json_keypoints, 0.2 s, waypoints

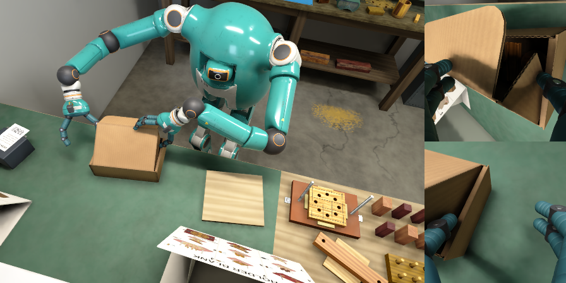R 621 -300 106, 49 50 -71, 72 -69 1, 95, tips 0 -57 146, 12 56 147, -12 56 146. L 495 -80 140, 28 -62 -73, -15 73 -67, 102, tips 0 60 146, 12 -59 147, -12 -59 147. Base. Camera 966 379 962, -55 -24 -80, -48 87 7
{"right": {"points": [562.4, -360.6, 191.3, 579.6, -260.3, 105.5, 662.7, -340.3, 106.2], "thumb": [0.0, -56.6, 145.7], "index": [11.5, 55.6, 146.8], "middle": [-11.5, 56.1, 146.5]}, "left": {"points": [461.6, -5.7, 227.9, 486.3, -36.0, 99.1, 504.0, -124.5, 181.1], "thumb": [0.0, 60.2, 145.6], "index": [11.5, -58.9, 146.6], "middle": [-11.5, -58.9, 146.8]}, "base": [0.0, 0.0, 0.000]}

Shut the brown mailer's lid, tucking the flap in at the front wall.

{"right": {"points": [537.9, -388.6, 212.0, 554.8, -288.1, 126.1, 638.3, -368.4, 126.8], "thumb": [0.0, -56.6, 146.0], "index": [11.5, 55.4, 146.7], "middle": [-11.5, 55.9, 146.5]}, "left": {"points": [473.1, 7.7, 218.6, 486.6, -34.7, 92.3, 502.6, -116.4, 177.5], "thumb": [0.0, 59.9, 145.7], "index": [11.5, -53.6, 147.3], "middle": [-11.5, -58.5, 147.3]}, "base": [-0.1, 0.3, 0.000]}
